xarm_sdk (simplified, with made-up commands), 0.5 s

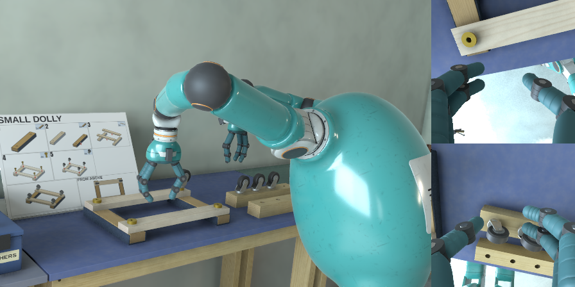R 475 -97 146, 1 7 -100, 6 -100 -7, 47, tips 0 -33 145, 12 32 147, -12 31 146. L 349 383 132, 3 -2 -100, -44 -90 0, 46, tips 0 33 145, 12 -30 146, -12 -31 146. Base. Camera -546 1329 535, 60 -78 -19, -78 -62 9
right.set_servo_cartesian([474.8, -96.8, 145.8, -176.1, -0.8, 3.2])
right.set_gripper_position(316)
right.move_thumb(0.0, -32.5, 145.3)
right.move_index(11.5, 31.7, 146.6)
right.move_middle(-11.5, 31.3, 146.5)
left.set_servo_cartesian([349.3, 382.7, 132.2, 179.9, -2.2, -26.3])
left.set_gripper_position(310)
left.move_thumb(0.0, 32.6, 145.0)
left.move_index(11.5, -30.5, 146.4)
left.move_middle(-11.5, -30.6, 146.4)
base.move(0.0, 0.0, 0.0)

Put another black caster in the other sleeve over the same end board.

right.set_servo_cartesian([457.2, -123.1, 142.7, -176.6, 0.1, -18.6])
right.set_gripper_position(320)
right.move_thumb(0.0, -31.9, 145.2)
right.move_index(11.5, 32.1, 146.6)
right.move_middle(-11.5, 32.0, 147.0)
left.set_servo_cartesian([349.3, 382.7, 132.0, 179.9, -2.2, -26.3])
left.set_gripper_position(318)
left.move_thumb(0.0, 33.0, 145.1)
left.move_index(11.5, -31.1, 146.4)
left.move_middle(-11.5, -31.2, 146.5)
base.move(0.0, 0.1, 0.0)
